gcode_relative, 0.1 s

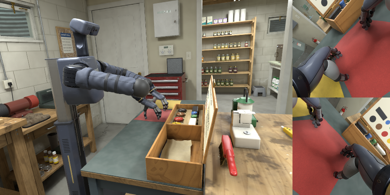R 444 37 -3, 2 -1 -100, 99 -11 3, 69, tips 15 5 124, 21 88 125, 4 89 125, -13 90 122, -27 91 108. L 506 210 -3, 2 -1 -100, -83 56 -2, 69, tips 15 -5 124, 21 -89 126, 4 -89 125, -13 -89 122, -28 -91 109. Base. Camera 431 -1129 432, -2 97 -25, 100 0 -7

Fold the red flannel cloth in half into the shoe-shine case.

T1 G91 G1 X-0.1 Y0.0 Z-0.9 A0.0 B0.0 C0.0 S68.5
T2 G91 G1 X-0.1 Y0.0 Z-0.9 A0.0 B0.0 C0.0 S68.9
